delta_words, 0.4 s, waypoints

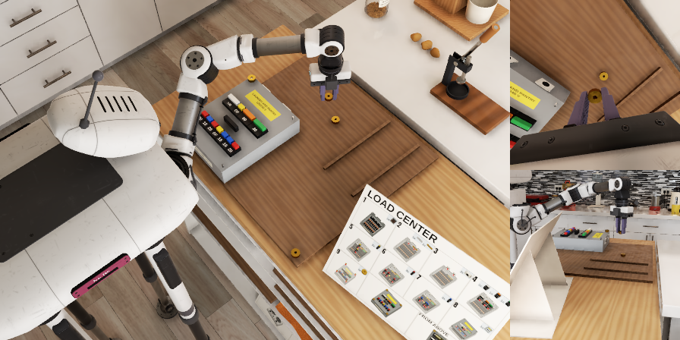R 134 1338 1109, 1 100 1, 100 -1 4, 24. Base. Camera 1476, -5 84 54, 100 6 0

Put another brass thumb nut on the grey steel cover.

R left 88 down 4 near 29 tipnear 1 ccw 36 close 24 B500500500
